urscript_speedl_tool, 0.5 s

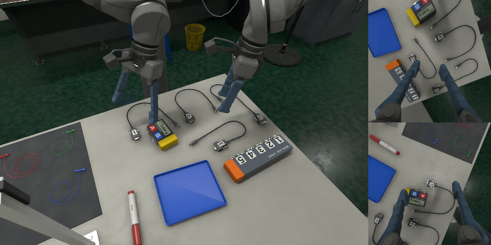R -134 441 405, -25 94 -25, -84 -8 54, 121. L 128 429 435, -18 98 -2, 13 5 99, 54. Camera 568, 1 78 63, 100 -2 0

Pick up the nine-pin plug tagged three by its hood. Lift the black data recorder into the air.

speedl(in_tool([-0.082, -0.099, 0.058, -0.16, 0.22, 0.60]), a=5) # right
rq_move(8) # right
speedl(in_tool([-0.029, -0.101, 0.112, 0.12, 0.09, -0.91]), a=5) # left
rq_move(164) # left
